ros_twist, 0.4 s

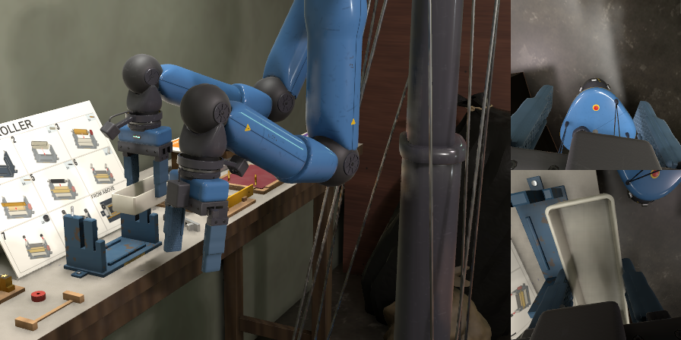R 433 120 161, 1 -1 -100, -93 36 -1, 55. L 277 458 164, 10 10 -99, 71 -70 0, 94. Camera 38 1598 624, 12 -96 -27, -99 -12 0

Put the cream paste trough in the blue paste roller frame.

right_twist: {linear: {x: -0.001, y: 0.000, z: 0.072}, angular: {x: 0.00, y: 0.00, z: 0.00}}
right_gripper: {position: 0.046}
left_twist: {linear: {x: 0.000, y: -0.002, z: 0.072}, angular: {x: 0.00, y: 0.00, z: 0.00}}
left_gripper: {position: 0.094}
